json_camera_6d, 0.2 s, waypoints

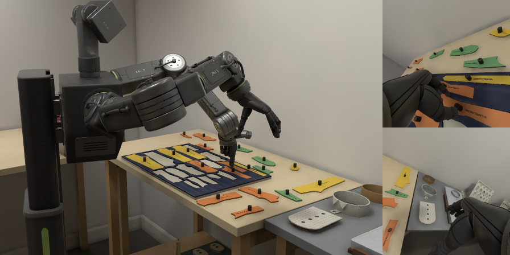R 177 15 1229, 0 97 25, 100 0 1, 81, tips 13 -10 103, 18 89 104, 3 90 105, -11 90 102, -24 88 86. L 153 129 1705, 4 97 25, -15 25 -96, 16, tips 13 -17 105, 13 -54 107, 6 -36 61, -8 -34 55, -18 -33 49. Base. Camera 1432, 0 -97 -24
{"right": {"position": [0.177, 0.015, 1.229], "rotation": [-0.007, -0.245, 0.969, 1.000, -0.001, 0.007], "gripper": 0.081, "thumb": [0.013, -0.010, 0.103], "index": [0.018, 0.089, 0.104], "middle": [0.003, 0.090, 0.105], "ring": [-0.011, 0.090, 0.102], "little": [-0.024, 0.088, 0.086]}, "left": {"position": [0.153, 0.129, 1.705], "rotation": [0.988, -0.005, -0.152, -0.146, 0.250, -0.957], "gripper": 0.016, "thumb": [0.013, -0.017, 0.105], "index": [0.013, -0.054, 0.107], "middle": [0.006, -0.036, 0.061], "ring": [-0.008, -0.034, 0.055], "little": [-0.018, -0.033, 0.049]}, "base": [0.000, 0.000, 0.000]}

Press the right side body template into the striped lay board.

{"right": {"position": [0.177, 0.015, 1.229], "rotation": [-0.007, -0.244, 0.970, 1.000, -0.002, 0.006], "gripper": 0.081, "thumb": [0.013, -0.010, 0.103], "index": [0.018, 0.089, 0.104], "middle": [0.003, 0.090, 0.105], "ring": [-0.011, 0.090, 0.102], "little": [-0.024, 0.088, 0.086]}, "left": {"position": [0.140, 0.104, 1.749], "rotation": [0.996, -0.016, -0.092, -0.085, 0.248, -0.965], "gripper": 0.018, "thumb": [0.013, -0.017, 0.104], "index": [0.012, -0.060, 0.106], "middle": [0.006, -0.036, 0.062], "ring": [-0.008, -0.034, 0.055], "little": [-0.018, -0.033, 0.049]}, "base": [0.000, 0.000, 0.000]}
